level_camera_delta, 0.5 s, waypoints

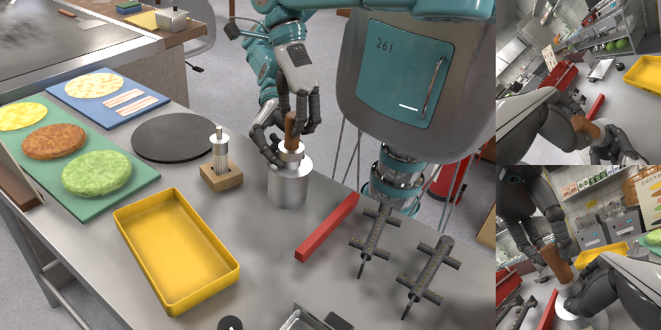R 82 445 594, 51 42 -75, -83 0 -56, 21, tips 15 23 124, 15 72 125, 6 45 62. L 84 365 589, 0 100 0, -47 0 88, 29, tips 14 -23 124, 24 -68 126, 6 -67 125. Base. Camera 544, 0 62 79, 100 -1 0

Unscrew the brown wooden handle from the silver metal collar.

R500500500500500500485t503523494i503478494m500500500 L499500500500616501507t500503500i500495500m500495500
